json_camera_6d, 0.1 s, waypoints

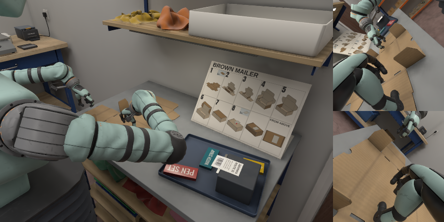R -171 67 995, -5 82 57, -70 -43 57, 28, tips 13 13 90, 13 69 93, 5 37 62. L -382 -18 1080, 16 87 46, -90 -6 43, 25, tips 13 -13 90, 14 -65 91, 5 -37 63. Base. Camera 1415, -1 -85 -52
{"right": {"position": [-0.171, 0.067, 0.995], "rotation": [-0.712, 0.370, -0.597, -0.701, -0.431, 0.569], "gripper": 0.028, "thumb": [0.013, 0.013, 0.090], "index": [0.013, 0.069, 0.093], "middle": [0.005, 0.037, 0.062]}, "left": {"position": [-0.382, -0.018, 1.080], "rotation": [-0.409, 0.484, -0.774, -0.898, -0.063, 0.435], "gripper": 0.025, "thumb": [0.013, -0.013, 0.090], "index": [0.014, -0.065, 0.091], "middle": [0.005, -0.037, 0.063]}, "base": [0.000, 0.000, 0.000]}

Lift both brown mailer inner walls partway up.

{"right": {"position": [-0.131, 0.072, 0.986], "rotation": [-0.716, 0.370, -0.592, -0.697, -0.437, 0.569], "gripper": 0.029, "thumb": [0.013, 0.010, 0.090], "index": [0.013, 0.067, 0.092], "middle": [0.005, 0.037, 0.063]}, "left": {"position": [-0.382, -0.031, 1.119], "rotation": [-0.468, 0.467, -0.750, -0.870, -0.093, 0.485], "gripper": 0.026, "thumb": [0.012, -0.012, 0.090], "index": [0.014, -0.066, 0.091], "middle": [0.005, -0.037, 0.062]}, "base": [0.000, 0.000, 0.000]}
